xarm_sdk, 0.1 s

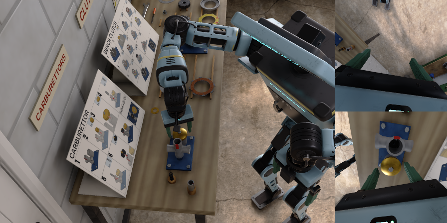R 484 -213 106, 1 0 -100, 94 -33 1, 70. L 415 271 334, 0 0 -100, 0 100 0, 110. Base. Camera 877 548 1286, -27 -57 -77, -83 54 -11
right.set_servo_cartesian([483.9, -212.6, 105.9, 179.7, -0.1, 70.5])
right.set_gripper_position(537)
left.set_servo_cartesian([414.7, 271.3, 333.5, -180.0, 0.0, -180.0])
left.set_gripper_position(850)
base.move(0.0, 0.0, 0.0)

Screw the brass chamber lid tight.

right.set_servo_cartesian([483.4, -211.8, 93.9, 179.7, -0.1, 75.0])
right.set_gripper_position(534)
left.set_servo_cartesian([414.6, 271.2, 334.2, -180.0, 0.0, -180.0])
